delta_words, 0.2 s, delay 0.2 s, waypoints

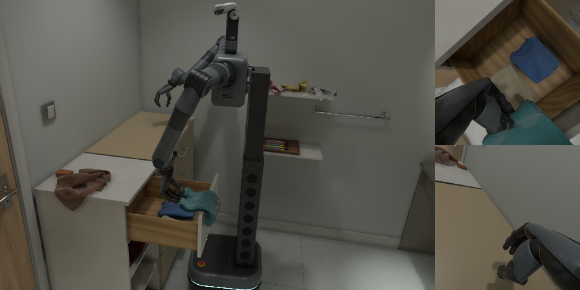R -324 624 2159, 0 100 -1, -97 -1 -26, 33, tips 17 22 123, 26 72 125, 6 72 125, -15 72 121. L -123 798 1310, 74 66 -13, 65 -76 -11, 3, tips 11 -29 125, 23 -46 123, 6 -51 125, -13 -48 121. Base. Camera 1735, 2 38 92, 100 -5 0

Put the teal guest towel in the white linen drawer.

R left 1 tipleft 1 close 1t500500500i500500500r500500500 L left 24 down 30 away 3 tipright 1 close 3t508473491i499510496m500508496r500500500 B500500500
